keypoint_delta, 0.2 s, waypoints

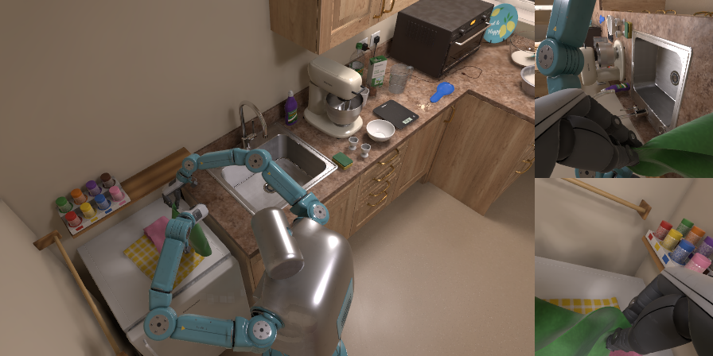R -480 1291 989, -1 96 -29, -99 -6 -16, 0, tips 14 38 126, 19 51 126, 5 49 125. L -354 1152 853, -48 65 59, -78 0 -62, 0, tips 15 -45 125, 25 -50 126, 4 -51 125. Base. Camera 2399, -5 75 66, 100 6 0

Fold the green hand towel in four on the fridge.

R501490504497506526498506523t503526490i500485493m500494497 L513516500499497501499497501t502480491i495515493m501507496 B500500500
